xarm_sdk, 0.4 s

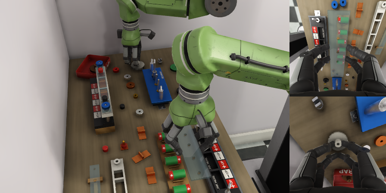R 486 -379 28, 0 0 -100, 34 94 0, 11, tips 18 -12 146, 18 15 147, -18 6 145, -18 -5 145. L 426 166 150, -1 0 -100, 100 0 -1, 38, tips 18 27 146, 18 -27 146, -18 -27 146, -18 27 146. Base. Camera 587 585 683, -11 -74 -66, -98 17 -3
right.set_servo_cartesian([486.2, -378.8, 27.8, 179.8, 0.1, 159.9])
right.set_gripper_position(75)
right.move_thumb(17.9, -12.1, 146.3)
right.move_index(18.4, 15.0, 146.5)
right.move_middle(-18.4, 5.6, 145.5)
right.move_ring(-18.4, -4.9, 145.3)
left.set_servo_cartesian([425.6, 165.9, 150.4, -179.7, 0.2, 89.9])
left.set_gripper_position(258)
left.move_thumb(18.4, 27.1, 146.2)
left.move_index(18.4, -27.2, 146.3)
left.move_middle(-18.4, -27.2, 146.5)
left.move_ring(-18.4, 27.3, 146.3)
base.move(0.0, 0.0, 0.0)

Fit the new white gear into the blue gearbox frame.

right.set_servo_cartesian([480.0, -342.1, 106.7, 179.7, -0.2, 172.2])
right.set_gripper_position(0)
right.move_thumb(18.0, 2.8, 139.7)
right.move_index(18.4, -7.3, 136.7)
right.move_middle(-18.4, -12.8, 135.8)
right.move_ring(-18.4, 12.5, 135.7)
left.set_servo_cartesian([425.4, 166.0, 150.6, -179.7, 0.3, 89.9])
left.set_gripper_position(158)
left.move_thumb(18.4, 11.4, 141.4)
left.move_index(18.4, -7.2, 140.0)
left.move_middle(-18.4, -8.0, 141.2)
left.move_ring(-18.4, 6.8, 140.0)
base.move(0.0, -0.1, 0.0)
